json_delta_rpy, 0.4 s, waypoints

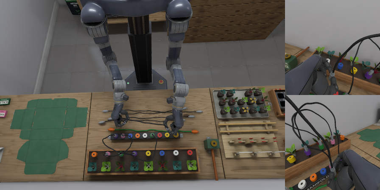R 533 -100 110, 52 46 -72, 68 -74 1, 3, tips 18 34 106, 18 59 108, 7 45 62, -10 43 55, -22 42 50. L 586 140 169, 40 -62 -68, -85 -53 -1, 3, tips 18 -34 106, 19 -59 107, 7 -45 62, -10 -43 56, -22 -42 51. Base. Camera 760 55 1143, -37 -4 -93, 2 100 -5

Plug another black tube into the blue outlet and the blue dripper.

{"right": {"position": {"x": 32.5, "y": 10.2, "z": 1.4}, "rotation": {"roll": 1.8, "pitch": -1.0, "yaw": -17.3}, "grip": 0.00, "thumb": {"thumb_x": 0.3, "thumb_y": 4.9, "thumb_z": -2.4}, "index": {"index_x": 1.4, "index_y": -5.4, "index_z": -2.7}, "middle": {"middle_x": 0.0, "middle_y": -0.3, "middle_z": 0.2}, "ring": {"ring_x": -0.5, "ring_y": -0.4, "ring_z": 0.5}, "little": {"little_x": 0.5, "little_y": -0.4, "little_z": 0.4}}, "left": {"position": {"x": 66.7, "y": -15.0, "z": 3.9}, "rotation": {"roll": -1.6, "pitch": -0.9, "yaw": 12.0}, "grip": 0.00, "thumb": {"thumb_x": 1.0, "thumb_y": -10.0, "thumb_z": -5.0}, "index": {"index_x": 1.8, "index_y": 10.1, "index_z": -5.8}, "middle": {"middle_x": 0.0, "middle_y": 0.3, "middle_z": 0.1}, "ring": {"ring_x": 0.0, "ring_y": 0.5, "ring_z": 0.3}, "little": {"little_x": 1.1, "little_y": 0.6, "little_z": 0.7}}}
